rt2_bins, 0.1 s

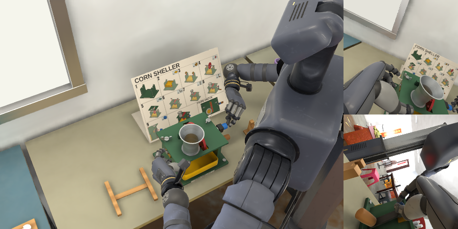R 253 -237 932, 8 77 -63, -71 49 50, 0, tips 15 37 124, 16 54 125, 7 44 74, -10 40 66, -21 39 60. L 349 69 1042, -8 -86 -50, -100 9 -1, 54, tips 14 0 125, 15 -94 126, 6 -44 74, -10 -41 66, -21 -39 60. Base. Camera 65 708 2071, 27 -59 -76, -90 -43 1

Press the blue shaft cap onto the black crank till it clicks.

0 130 130 128 128 128 128 255 128 128 128 128 128 128 128 128 128 128 128 128 128 128 128 128 128 128 128 128 128 112 128 128 128 128 128 128 128 128 128 128 128 128 128 128 128 128 128 128
